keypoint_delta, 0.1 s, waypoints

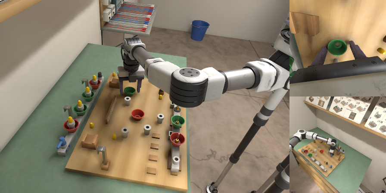R -16 605 762, 0 100 0, 97 0 25, 70. Base. Camera 652, 6 64 77, 100 -9 0

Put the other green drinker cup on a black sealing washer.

R499500500526500506475500493 B499500500
